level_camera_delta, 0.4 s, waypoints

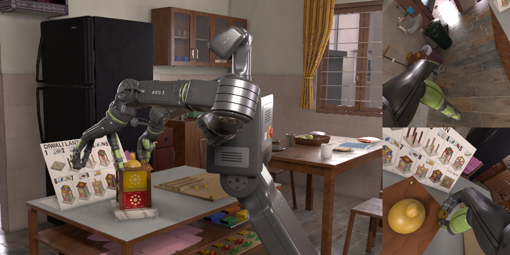R -192 366 1823, -1 100 -1, -50 0 86, 16, tips 15 31 124, 24 64 125, 6 62 125, -10 43 56, -22 42 51. L -240 249 1152, 0 100 0, 95 1 -31, 96, tips 15 12 123, 21 -106 124, 4 -106 125, -13 -107 122, -28 -104 102. Base. Camera 574, 0 12 99, 100 -1 0

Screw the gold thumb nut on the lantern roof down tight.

R500501499501609499485t503512496i499493498m500496498r499500500l501499502 L500500500500500499500 B500500500
